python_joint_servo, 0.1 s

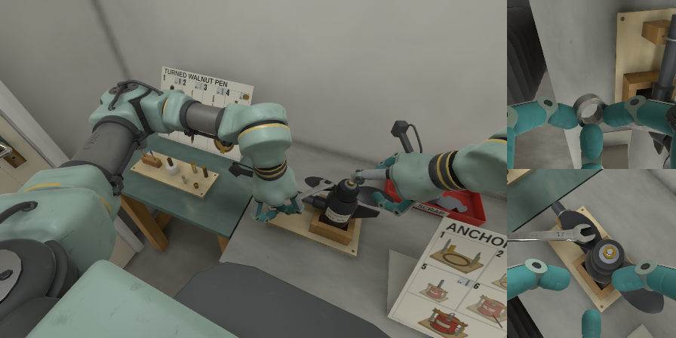R joints 101 43 -103 123 -120 58 -40, 486 -66 294, 33 48 -81, 44 -84 -32, 41, tips 0 -29 133, 25 14 133, -25 14 133. L joints 80 37 -80 134 -134 108 87, 374 95 233, 9 -17 -98, 89 45 0, 10, tips 0 20 132, 16 -11 131, -1 0 121. Torso joints 475. Base. Head 25 48. Camera 97 32 689, 60 28 -75, 42 -91 0
right.servo_j([1.760, 0.746, -1.792, 2.153, -2.088, 1.007, -0.706])
right.gripper.move(0.041)
right.move_thumb(0.000, -0.029, 0.133)
right.move_index(0.025, 0.014, 0.133)
right.move_middle(-0.025, 0.014, 0.133)
left.servo_j([1.388, 0.650, -1.401, 2.332, -2.341, 1.877, 1.527])
left.gripper.move(0.010)
left.move_thumb(0.000, 0.020, 0.132)
left.move_index(0.016, -0.011, 0.131)
left.move_middle(-0.001, 0.000, 0.121)
torso.move(0.475)
base.move(0.000, 0.000, 0.000)
head.move(0.437, 0.838)

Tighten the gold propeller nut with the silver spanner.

right.servo_j([1.779, 0.573, -1.783, 2.004, -1.943, 1.164, -0.615])
right.gripper.move(0.044)
right.move_thumb(0.000, -0.030, 0.132)
right.move_middle(-0.026, 0.015, 0.133)
left.servo_j([1.388, 0.652, -1.400, 2.333, -2.342, 1.876, 1.527])
left.gripper.move(0.000)
left.move_thumb(0.000, 0.004, 0.120)
left.move_index(0.004, 0.006, 0.120)
left.move_middle(0.000, 0.000, 0.121)
head.move(0.435, 0.838)
